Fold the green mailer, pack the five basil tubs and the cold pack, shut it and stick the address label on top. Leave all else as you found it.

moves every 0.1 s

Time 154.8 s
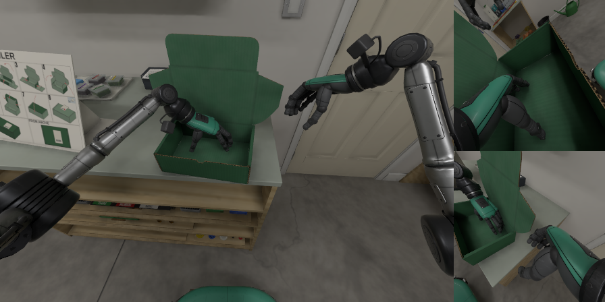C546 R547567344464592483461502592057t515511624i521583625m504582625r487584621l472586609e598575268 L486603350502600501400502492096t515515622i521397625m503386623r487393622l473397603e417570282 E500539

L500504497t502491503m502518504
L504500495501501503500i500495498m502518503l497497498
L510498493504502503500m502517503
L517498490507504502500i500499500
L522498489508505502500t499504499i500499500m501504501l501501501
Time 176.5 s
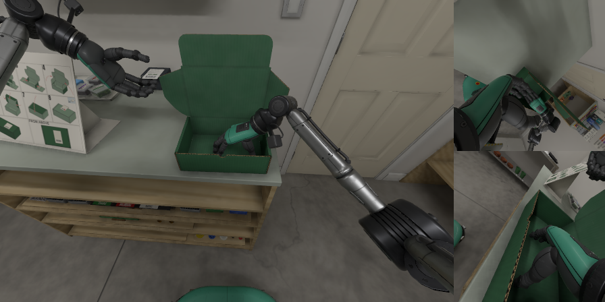C546 R505603340496600503401496513096t515488622i521604625m504607625r487607622l472604602e579582275 L450543361599511498510403478057t515489624i521417625m504417625r488416621l473414609e398549279 E500539

L509496511474490498500
Rt500504501 L509496511474490499500
L508495511475490499500
Rm498500502 L506497509482492499500
L502500506491496499500
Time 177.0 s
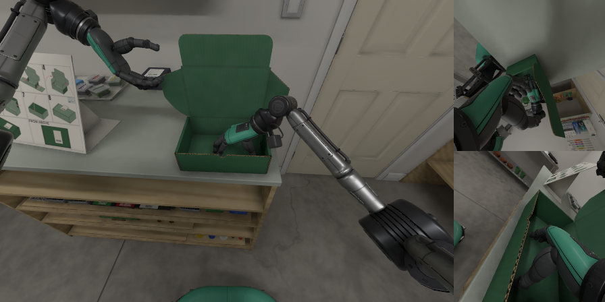C546 R505603340496600503401496513096t515488622i521604625m504606625r487607622l472604602e579582275 L455540365599510510507403522057t515489624i521417625m504417625r488416621l473414609e407542288 E500539

hold
hold
hold
hold
L499502504
L499503505
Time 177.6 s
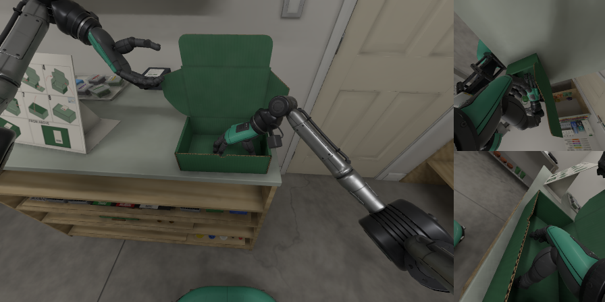C546 R505603340496600503401496513096t515488622i521604625m504606625r487607622l472604602e579582275 L455540365599510511507403524057t515489624i521417625m504417625r488416621l473414609e407542288 E500539

L498504506
hold
Rm498500501
hold
hold
L504500507490496500500
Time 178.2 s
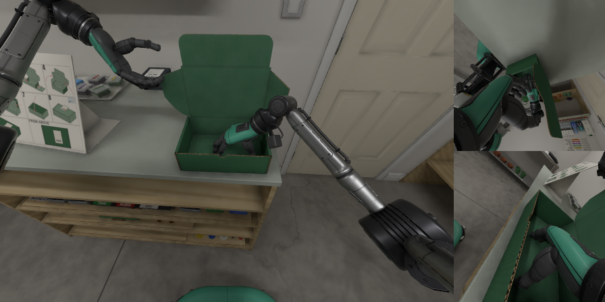C546 R505603340497600503401496513096t515488622i521604625m504606625r487607622l472604602e579582275 L454540366599510511507403525057t515489624i521417625m504417625r488416621l473414609e408542288 E500539

L509497510481492499500
L518496509483492499500
L524499506490494499500e509497505
L531501503498497499500e502506500
L533502501505499499500
